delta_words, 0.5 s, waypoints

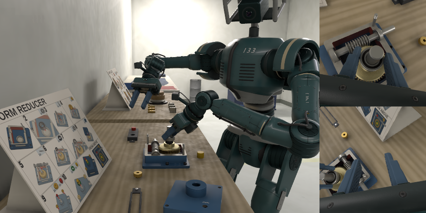R -84 203 1043, -32 71 -63, -89 0 46, 43. L 38 299 965, -56 70 43, 61 0 79, 41. Base. Camera 392, 0 20 98, 100 -1 0

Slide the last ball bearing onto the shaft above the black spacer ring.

R right 8 up 15 away 12 tipnear 1 ccw 7 open 39 L right 3 up 3 near 2 tipaway 0 open 12 B500500500
